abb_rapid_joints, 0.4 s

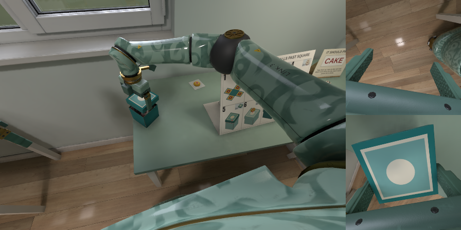R joints 95 6 -98 68 -119 97 -92, 541 -5 921, 0 0 -100, -81 -58 0, 98. L joints 89 69 -83 99 122 -108 28, 474 402 961, 0 -1 -100, -60 -80 1, 100. Torso joints 314. Base. Head -18 54. Camera 145 -23 1339, 55 -18 -81, -31 -95 0
T_ROB_R: MoveAbsJ [95.4,5.7,-98.4,68.1,-118.7,97.0,-92.4], vmax, fine, tool0;
T_ROB_R: g_MoveTo 98.0;
T_ROB_L: MoveAbsJ [89.3,68.6,-83.0,98.6,121.8,-108.5,27.9], vmax, fine, tool0;
T_ROB_L: g_MoveTo 100.0;
Set_torso [313.9];
Set_base [0.0,0.0,0.0];
Set_head [-18.3,54.4];

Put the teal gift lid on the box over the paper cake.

T_ROB_R: MoveAbsJ [94.0,8.7,-96.5,72.4,-119.1,94.2,-89.3], vmax, fine, tool0;
T_ROB_R: g_MoveTo 95.3;
T_ROB_L: MoveAbsJ [89.3,68.5,-83.1,98.6,121.8,-108.6,28.1], vmax, fine, tool0;
Set_base [0.0,0.1,0.0];
